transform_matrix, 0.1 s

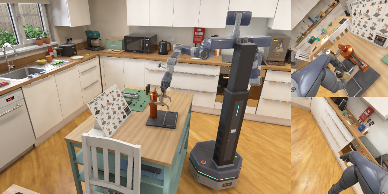R 330 -405 255, 0 0 -100, 100 0 0, 96, tips 15 -12 123, 21 106 124, 4 106 125, -13 107 122, -28 104 102. L 2 595 247, 1 -1 -100, 79 -61 1, 42, tips 15 -18 124, 24 -75 125, 6 -75 126, -10 -40 66, -21 -39 60. Base. Camera -1458 1060 877, 89 -18 -42, -21 -98 0
right matrix: 0.000 1.000 -0.002 0.330 1.000 0.000 0.001 -0.405 0.001 -0.002 -1.000 0.255; gripper: 0.096; thumb: 0.015 -0.012 0.123; index: 0.021 0.106 0.124; middle: 0.004 0.106 0.125; ring: -0.013 0.107 0.122; little: -0.028 0.104 0.102
left matrix: 0.608 0.794 0.011 0.002 0.794 -0.608 -0.010 0.595 -0.001 0.015 -1.000 0.247; gripper: 0.042; thumb: 0.015 -0.018 0.124; index: 0.024 -0.075 0.125; middle: 0.006 -0.075 0.126; ring: -0.010 -0.040 0.066; little: -0.021 -0.039 0.060
base: 0.000 0.000 0.000

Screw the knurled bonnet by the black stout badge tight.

right matrix: 0.000 1.000 -0.001 0.330 1.000 0.000 0.002 -0.405 0.002 -0.001 -1.000 0.255
left matrix: 0.341 0.940 0.013 0.002 0.940 -0.341 -0.006 0.596 -0.002 0.014 -1.000 0.247; thumb: 0.015 -0.019 0.124; index: 0.024 -0.075 0.126; ring: -0.010 -0.040 0.065; little: -0.021 -0.038 0.059
